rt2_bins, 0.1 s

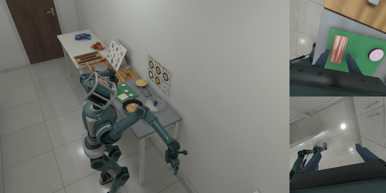R 374 -562 183, 0 0 -100, 0 -100 0, 110. L 300 600 48, -1 0 -100, 97 24 -1, 55. Base. Camera -101 -1208 1439, 30 71 -64, 92 -39 1

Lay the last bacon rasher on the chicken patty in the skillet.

0 128 128 128 128 128 128 0 128 128 123 128 128 128 128 128 128 128
